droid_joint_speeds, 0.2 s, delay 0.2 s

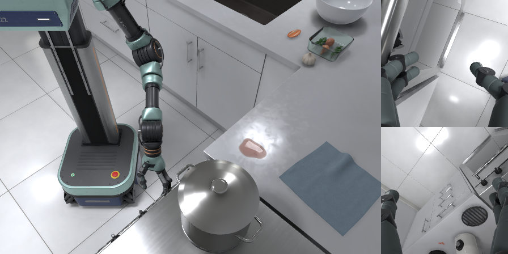R joints 102 -23 15 5 -116 -66, 629 8 1281, 0 0 -100, 0 100 0, 126, tips 0 -75 146, 12 74 147, -12 74 147. L joints -6 26 83 -151 50 -122, 486 404 731, 47 -1 -88, -41 -89 -21, 72, tips 0 45 145, 12 -43 147, -12 -44 147. Torso joints 769. Camera 1037 538 1780, -63 0 -78, 0 100 0

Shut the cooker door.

[0.13, 0.01, -0.24, 0.05, 0.13, -0.01, 0.00, 0.000, 0.000, 0.000, 0.000, 0.000, 0.000, 0.000, 0.000, 0.000, -0.17, 0.30, 0.88, -0.11, 0.74, 0.95, 0.43, 0.000, 0.000, 0.000, 0.000, -0.005, 0.000, 0.000, 0.000, 0.000, 0.000]
